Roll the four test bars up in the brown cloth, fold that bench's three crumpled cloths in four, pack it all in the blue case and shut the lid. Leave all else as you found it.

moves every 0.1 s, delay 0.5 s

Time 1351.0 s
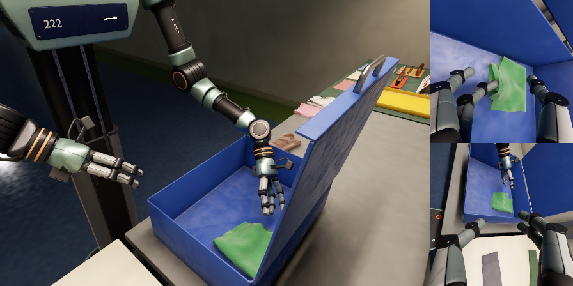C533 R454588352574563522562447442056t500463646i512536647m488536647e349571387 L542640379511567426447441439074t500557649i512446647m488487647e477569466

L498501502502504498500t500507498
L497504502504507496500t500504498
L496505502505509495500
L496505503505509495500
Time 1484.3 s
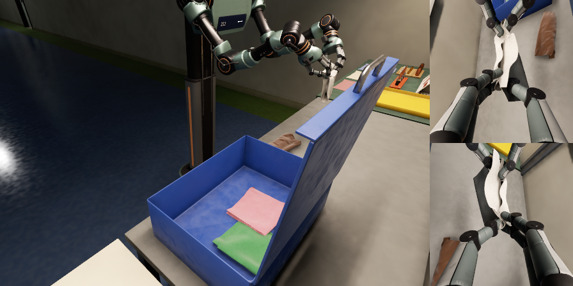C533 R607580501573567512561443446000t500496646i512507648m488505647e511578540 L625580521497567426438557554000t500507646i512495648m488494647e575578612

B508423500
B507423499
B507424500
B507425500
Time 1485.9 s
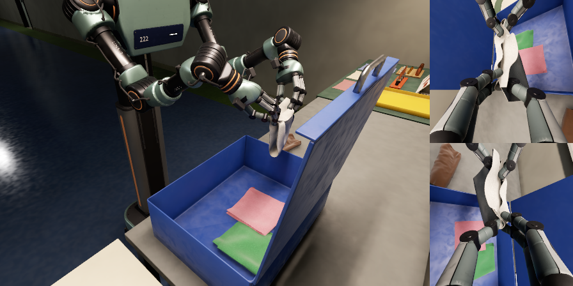C533 R535580401573567512561443446000t500496646i512507648m488505647e439578440 L553580421497567426439557554000t500507646i512495648m488494647e503578512

B504459500
B503463500
B503467500
B503472500
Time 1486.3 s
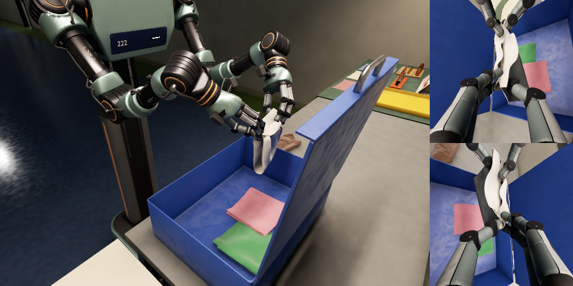C533 R522580383573567512561443445000t500496646i512507648m488505647e426578423 L540580403497567426439557555000t500507646i512495648m488494647e490578495

B503476500
B502480500
B502484500
B501488500
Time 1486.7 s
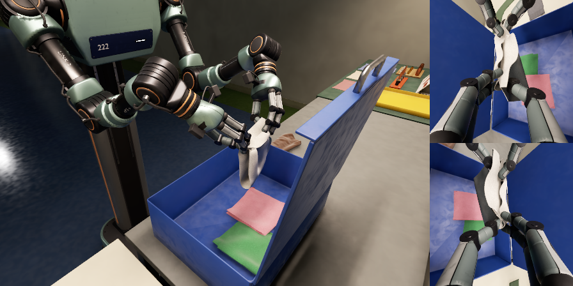C533 R513580370573567512561443445000t500496646i512507648m488505647e417578410 L531580390497567426439557554000t500507646i512495648m488494647e481578482

B501493500
hold
hold
hold
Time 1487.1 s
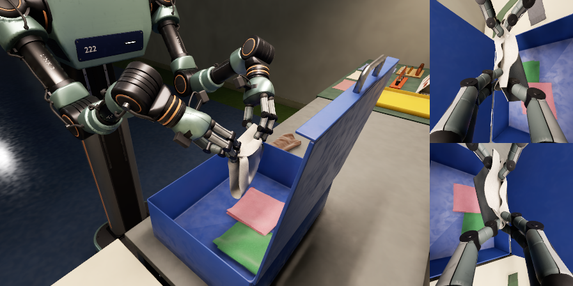C533 R508580363573567512561443445000t500496646i512507648m488505647e411578402 L526580383497567426439557554000t500507646i512495648m488494647e475578474

R507511500500501500500 L507510499501500499500
R512522496500502500500 L514522494503500497500
R515528494500503501500 L518528492504500497500
R516528495500503501500 L518527492504499497500
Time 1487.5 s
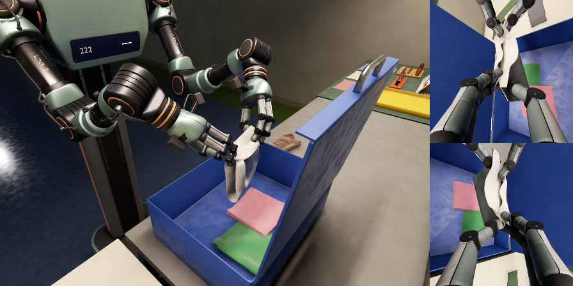C533 R506580361573567512561443445000t500496646i512507648m488505647e410578401 L525580382497567426439557554000t500507646i512495648m488494647e474578473

R516527496500503500500 L518527494504499497500
R515526496500503500500 L517526495504499496500
R514526496500503500500 L516525495503500496500
R512526497500503500500 L515525495503500497500
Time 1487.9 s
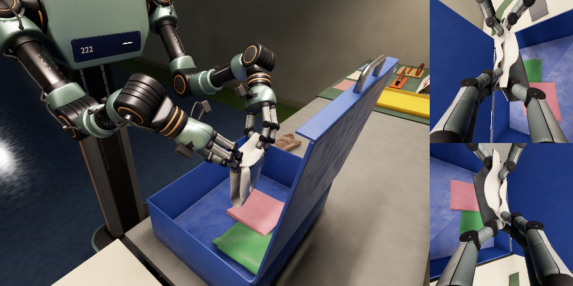C533 R511588360573568510560443444000t500496646i512507648m488505647e411578402 L530588380498570428440557557000t500507646i512495648m488494647e477577473

R510524497499503499500 L513524495502500497500
R509522497499504499500 L510522496502500496500
R507521498499504499500 L509521497501500496500
R506521499499503499500 L509520497501501497500
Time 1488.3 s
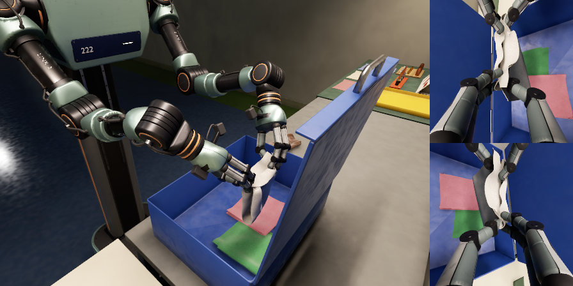C533 R518600358573568508558444441000t500496646i512507648m488505647e414576401 L537600377502573432442556559000t500507646i512495648m488494647e480574471

R506521499499503499500 L509521497501501497500
R507521499499503499500 L509521496501501497500
R506520498499503499500 L508520497501500497500
R504518499499502500500 L506517498501500497500
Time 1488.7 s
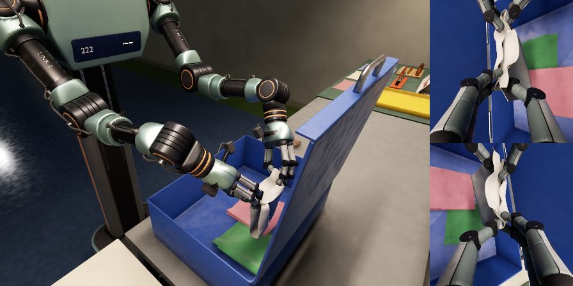C533 R523610357574567504555443439000t500496646i512507648m488505647e415575401 L543610375505575434445557561000t500507646i512495648m488494647e483571470

R502515500 L503515500
R500511500499501500500 L501511501
R498509500 L499509502
R497509501 L499508502
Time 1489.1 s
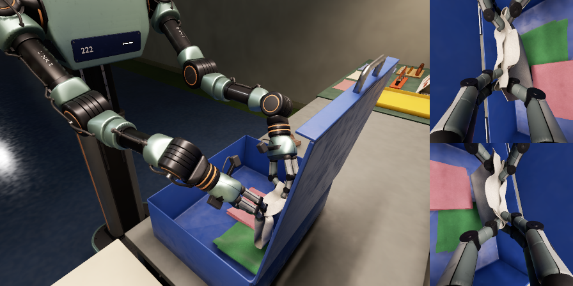C533 R526620356575567500552442437000t500496646i512507648m488505647e416573401 L547619373507576435448558563000t500507646i512495648m488494647e487566467

R497508501 L498508503
R496507502 L496507504
R494505504501499500500 L494505506500499500500
R491505507501499501500 L491504508501499500500
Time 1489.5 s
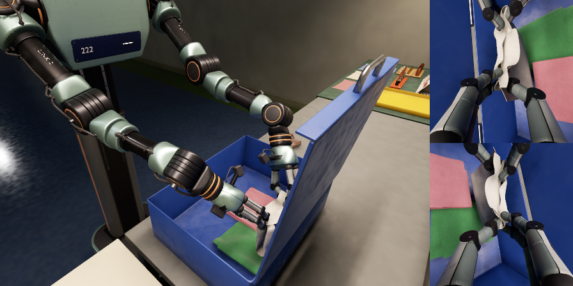C533 R527626356574567498551441437000t500496646i512507648m488505647e418572400 L548625372508576436449558563000t500507646i512495648m488494647e489563466

R489503508501499502500 L489503510501499501500
R489503509 L488503510501498501500
R489503508501499501500 L488504510501498501500
R490503507501499501500 L489503509502498501500
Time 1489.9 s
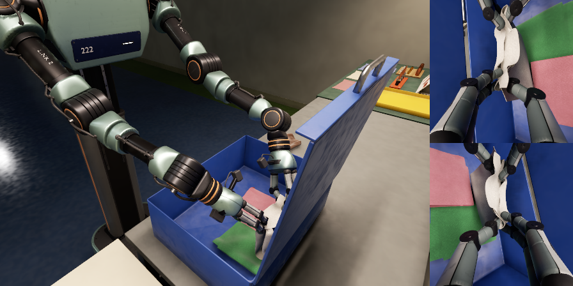C533 R527629356575567499551442437000t500496646i512507648m488505647e417572399 L547629373508576436449558563000t500507646i512495648m488494647e488564466

R493501504500499501500 L493501506
R497500502
hold
hold
